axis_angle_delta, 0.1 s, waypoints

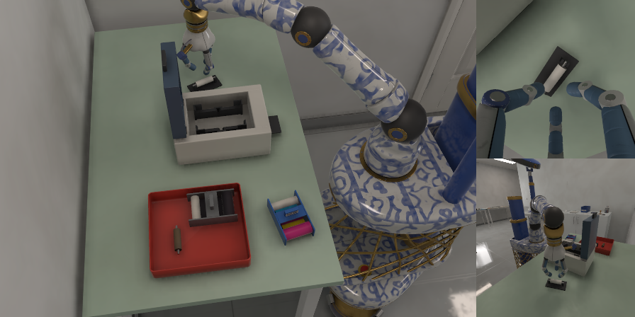R 521 -387 86, -1 0 -100, 34 -94 0, 34, tips 0 -25 146, 22 13 147, -22 13 147. Base. Camera 625 703 1137, -11 -57 -82, -98 21 -2

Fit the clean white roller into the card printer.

position: 0.0 0.0 -1.3; rotation: 0.15 -0.04 -0.99 3.2; gripper: 3.4; thumb: 0.0 0.1 0.0; index: 0.0 -0.1 0.0; middle: 0.0 -0.1 0.0
base: 0.1 -0.1 0.0
